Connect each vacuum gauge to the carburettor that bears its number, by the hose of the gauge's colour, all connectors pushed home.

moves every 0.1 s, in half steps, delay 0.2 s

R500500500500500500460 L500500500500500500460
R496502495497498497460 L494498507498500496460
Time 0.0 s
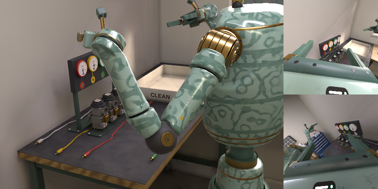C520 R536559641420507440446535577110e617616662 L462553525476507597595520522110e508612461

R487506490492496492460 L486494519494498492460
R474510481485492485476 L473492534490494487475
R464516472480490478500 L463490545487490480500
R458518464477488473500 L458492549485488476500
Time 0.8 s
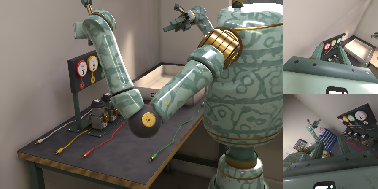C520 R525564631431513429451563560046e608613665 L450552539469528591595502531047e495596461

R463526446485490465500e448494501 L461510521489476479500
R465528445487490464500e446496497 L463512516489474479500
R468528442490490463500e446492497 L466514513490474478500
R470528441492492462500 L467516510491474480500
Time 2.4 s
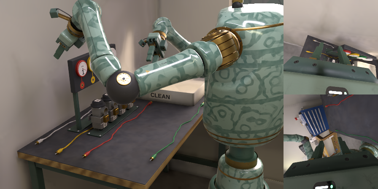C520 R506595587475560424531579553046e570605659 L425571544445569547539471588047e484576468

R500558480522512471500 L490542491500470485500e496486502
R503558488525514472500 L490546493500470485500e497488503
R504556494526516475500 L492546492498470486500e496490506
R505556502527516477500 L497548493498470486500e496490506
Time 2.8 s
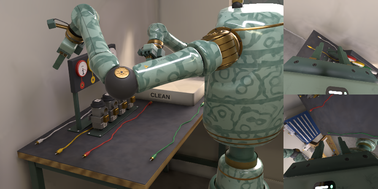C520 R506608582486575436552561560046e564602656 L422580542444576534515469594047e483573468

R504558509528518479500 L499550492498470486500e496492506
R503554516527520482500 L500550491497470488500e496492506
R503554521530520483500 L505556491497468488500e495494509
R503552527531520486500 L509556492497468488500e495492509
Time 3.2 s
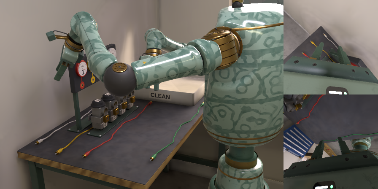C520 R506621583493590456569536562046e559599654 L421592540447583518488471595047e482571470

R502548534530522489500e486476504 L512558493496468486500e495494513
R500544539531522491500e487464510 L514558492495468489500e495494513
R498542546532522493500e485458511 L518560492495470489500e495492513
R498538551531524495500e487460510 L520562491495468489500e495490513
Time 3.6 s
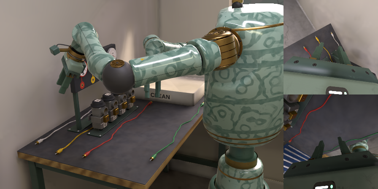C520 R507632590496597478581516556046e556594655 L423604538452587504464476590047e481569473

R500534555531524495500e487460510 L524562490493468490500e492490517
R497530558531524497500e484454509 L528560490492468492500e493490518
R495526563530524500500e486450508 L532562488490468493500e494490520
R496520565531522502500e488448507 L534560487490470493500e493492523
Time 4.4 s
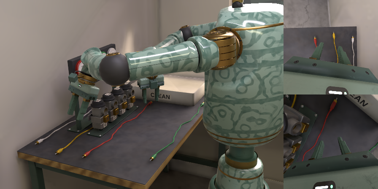C520 R505644616497597523596496527046e551575658 L436631533467590473425492565047e478566481

R492496578530520509500e488448497 L548552481485472500500e494496535
R494494566526518508500e492460497 L543542483487476499500e494498531
R497494547518514507500e497478499 L530528489491484500500e496500521
R499494527511508506500 L516516493496490500500e499500512
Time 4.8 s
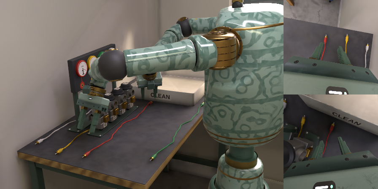C520 R503644630497591542599498513046e549568658 L445641530473587459414498551047e477565486

R499496513 L509506496
L504502498
hold
hold
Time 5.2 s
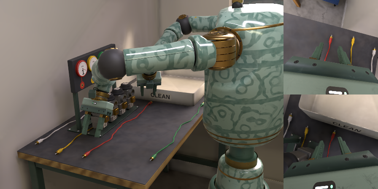C520 R503644635496588548600500508046e549565658 L448644528476586455411500546047e476565489

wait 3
R502498499
hold
R502498499
hold
hold
R502512504500502500500 L497512493
R504524509 L494526487
R507540516500502500500 L489542481
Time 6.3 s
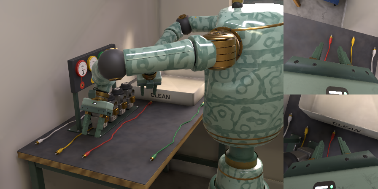C520 R503644635496588548600500508046e549565658 L448644528476586455411500546047e476566489

R508546518500502500495 L486548478500500500482
R506544519 L488546477
R503536516500502500500 L489538481
R502526514 L494528485
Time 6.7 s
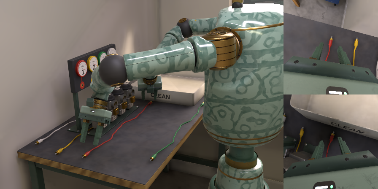C520 R504651638497588548600500506040e550570658 L446652524476586454411500546039e477570488

R502518510 L495520489
R501510506 L498510495
L499504498
hold
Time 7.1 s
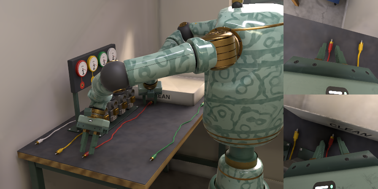C520 R504658641498588548600500505041e551574659 L444659521477586454411500546029e478575487

hold
R502498499500500500460 L502498499500500500472
hold
hold
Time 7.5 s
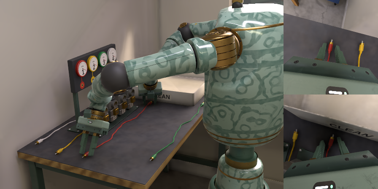C520 R504658641497588548600500505039e551574659 L444660521477586455411500546015e478575487

L500500500
hold
hold
R500490496500498500500 L502482505500504500500
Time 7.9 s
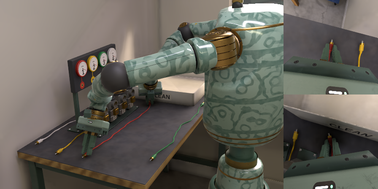C520 R504658641497588548600500505011e551574659 L444660521477586455411500546012e478575487

R500478491500496500500 L505462511500510500500
R500468489500488500500 L510444518498520501500
R499464487502480499500 L511434521498530501500
R499462487503474501500 L514430522500536500500
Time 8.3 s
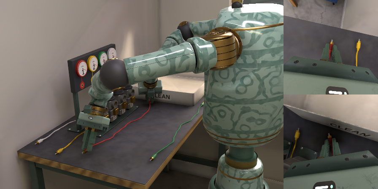C520 R504654640496588548600500509011e551571659 L444653523473586456415500553012e477570486

R498462486501472502500 L517432523499536498500
R499462483500472500500 L519432524500536500500
R499464483500472500500 L524434525500536500500
R498466481500472500500 L526436524500538500500
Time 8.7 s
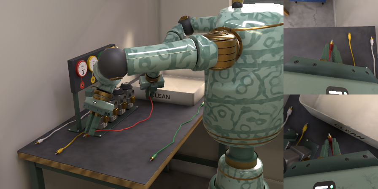C520 R504646637486587547596500529011e552565661 L448638528462586465432500573012e477561482

R499468478500472500500 L528436525497538499500
R501468473502472499500 L533436525497536499500
R502472471502472499500 L535438526499536498500
R503480466500472500500 L534438527500538500500
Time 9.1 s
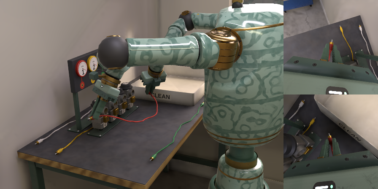C520 R504640633478587544589500545011e553561662 L452627533455586475451500587012e478554479

R504488463500474500500 L531440530500536500500
R503496462500472500500 L526442539500536500500
R499504463500472500500 L516446547499536498500e504466505
R493508468500472500500 L501456556499538498500e502472519
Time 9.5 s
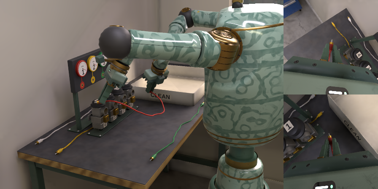C520 R504637625468587538577500564011e552557662 L459612541450586490480500598012e480546477

R490512472500472500500 L484468564500538500500
R487514475500472500500 L471482567500538500500
R484514479499472503500 L465494565500536500500
R483514481499474503500 L466504563500536500500
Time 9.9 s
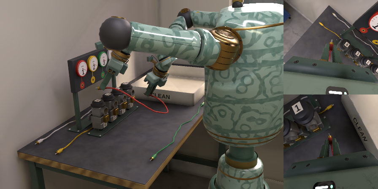C520 R502639619461587531562499579011e551559660 L457605554450587503507501600012e480542481

R484516483500478500500 L474512560500538500500
R485516485500486500500 L481518552500538500500
R486514489500494500500 L487522545500534500500
R492508492 L492524536502524499500
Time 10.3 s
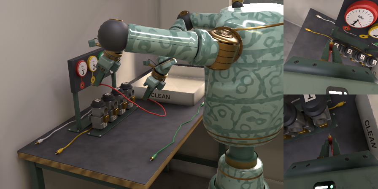C520 R499643615457587524549500587011e551561660 L451607566453587516534501594012e478545486

L496522530502512499500
L499514518
L500504509501502502500
hold
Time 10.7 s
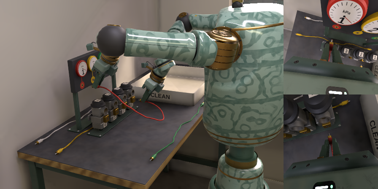C520 R498644614456587524548500588011e550562659 L450612572456587522544500590012e477548490

hold
hold
hold
hold
R493500503 L486500508
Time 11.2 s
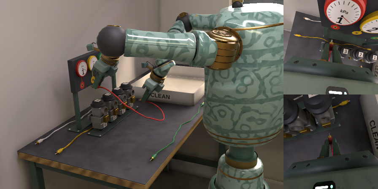C520 R498644614456587524548500588011e550562659 L450612573455587522545500590012e477549490

R485502505501500502500 L470502517500502500500
R482502508 L464502522500504500500
R484500507501500502500e496496495 L465500520
R487498506 L475500513
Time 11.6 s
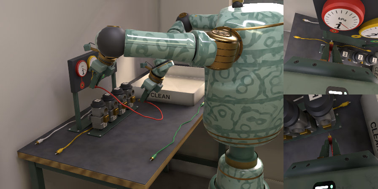C520 R495644615456586524548500588011e550563658 L445613576456587523546500589012e477550492

R491498504 L486500508
R492498506 L491498504
R492498506 L491498504
R491500504 L491498504
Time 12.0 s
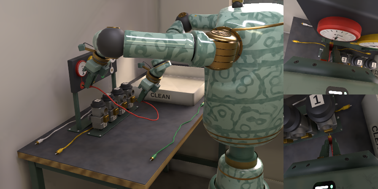C520 R492644616456586524548500588011e549562658 L440613578456587523546500589012e476551495

R491500504 L492500506
hold
hold
hold
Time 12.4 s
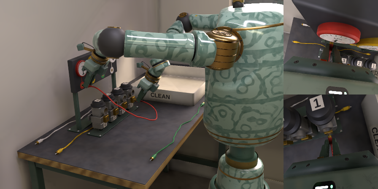C520 R492644617456586524548500588011e549562658 L440613578456587523546500589012e476551496

R484500507501500502500 L484500507
R475500513502500504500 L474502511502502504500
R470502517 L469504514
R466502522503500507500 L463504516503500507500
R466502522 L463504516
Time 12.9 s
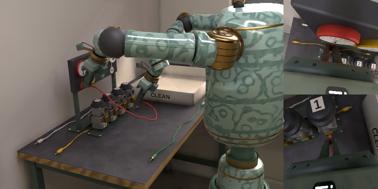C520 R491644617456587524548500588011e549563658 L439613578456587523546500589012e476551497

R472502516502500505500
hold
hold
R486500508502502504500 L485502506502500504500
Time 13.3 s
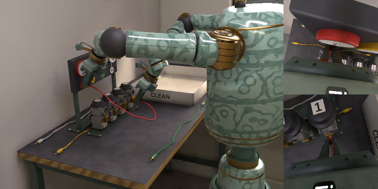C520 R490644617456586524548500588011e549563658 L438613579456587523546500589012e476552498

R500498500501502502534 L498500501501500502535
R501498497500500500500 L502500499
L504500498500500500500
hold
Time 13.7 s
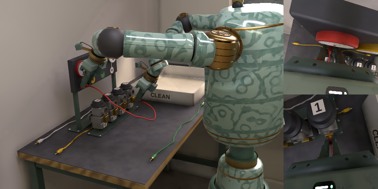C520 R490644617456586524548500588011e549563658 L437613579456587523546500589041e476551497

hold
hold
R502500499
hold
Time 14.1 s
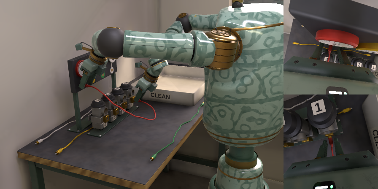C520 R490644617456586524548500588037e549563658 L438613579456587523546500589047e476551496

R504496498 L504496498
R509484496 L509484496
R516470493500502500500 L518472490500498500500
R523458492500510500500 L533466477500490500500
